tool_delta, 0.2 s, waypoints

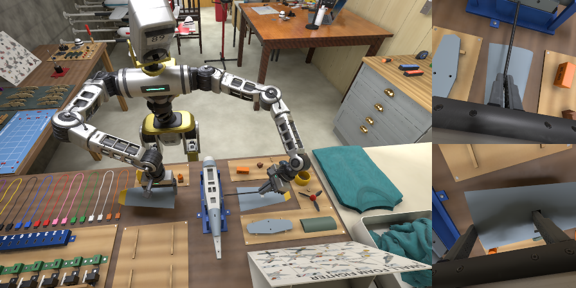R -219 754 444, -1 100 1, -100 -1 -8, 97. L 197 780 467, -54 84 -6, -10 0 99, 5. Base. Camera 851, 0 72 69, 100 0 0

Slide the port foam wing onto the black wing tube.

R500477520500501497499 L500500500500500500495 B500500500
